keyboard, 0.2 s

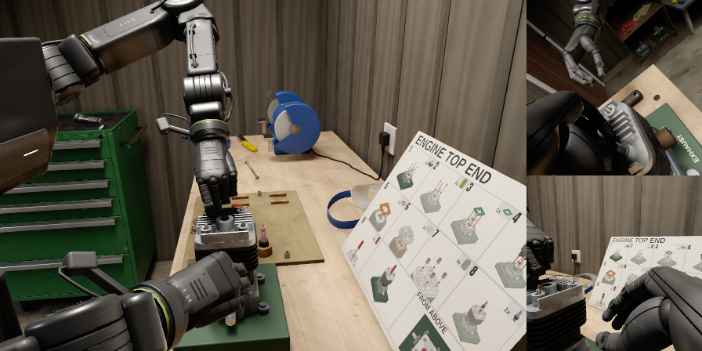R -73 287 400, -4 62 78, 87 -36 34, 11, tips 13 27 105, 18 51 105, 3 51 105, -10 52 102, -23 53 92. L -97 276 568, 0 100 1, -19 -1 98, 6, tips 14 -26 90, 15 -53 92, 6 -36 62, -8 -33 55, -18 -32 50. Base. Camera 462, -1 35 94, 100 4 0

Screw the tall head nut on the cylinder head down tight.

R> s1 L> q14
